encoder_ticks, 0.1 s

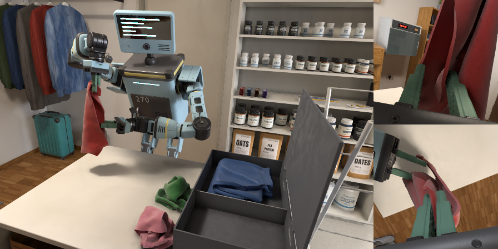R joints 138 14 -86 73 -79 100 -25, 548 -49 1221, 21 2 -98, 97 -7 21, 4. L joints 78 30 -82 113 -45 -42 -81, 542 -37 1054, 76 -61 20, -63 -78 1, 30. Torso joints 444. Base. Camera 1453 667 1467, -90 -28 -35, -31 95 4
3618,2203,1075,2877,1150,3185,1766,4,2939,2384,1118,3332,1538,1568,1129,30,444,0,0,2048

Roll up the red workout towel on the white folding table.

3618,2203,1075,2877,1150,3185,1763,1,2944,2366,1119,3318,1545,1567,1123,20,444,0,0,2048
